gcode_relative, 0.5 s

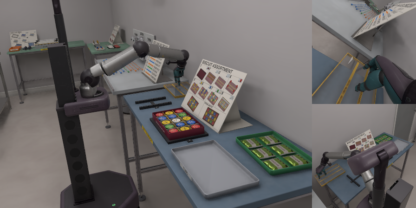R 671 157 891, 0 0 -100, 5 100 0, 38, tips 15 10 128, 15 83 129, 7 43 69, -10 40 62, -21 39 55. Base. Camera -20 -1748 1460, 25 91 -34, 95 -29 -7

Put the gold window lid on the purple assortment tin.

G91 G1 X1.3 Y55.9 Z4.5 A0.0 B0.0 C0.0 S40.3
M100 (thumb) 0.1 0.5 0.0
M100 (index) 0.2 1.2 0.4
M100 (middle) -0.3 -0.2 1.2
M100 (ring) 0.2 -0.4 0.4
M100 (little) -0.8 0.0 0.2
